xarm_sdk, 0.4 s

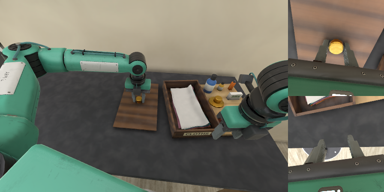R 390 -138 158, 8 5 -100, 38 -93 -2, 52. L 537 204 32, 1 0 -100, 24 -97 0, 34. Base. Head 20 46. Camera 131 28 517, 65 24 -72, 34 -94 0
right.set_servo_cartesian([389.6, -138.1, 158.1, -179.1, -5.0, 22.1])
right.set_gripper_position(404)
left.set_servo_cartesian([536.6, 204.3, 32.1, 179.8, -0.4, 13.7])
left.set_gripper_position(264)
base.move(0.0, 0.0, 0.0)
head.move(20.1, 45.8)

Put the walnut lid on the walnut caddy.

right.set_servo_cartesian([389.7, -138.0, 158.1, -179.1, -5.0, 22.1])
left.set_servo_cartesian([536.6, 204.2, 40.6, 179.8, -0.3, 13.7])
left.set_gripper_position(162)
base.move(0.0, 0.2, 0.0)
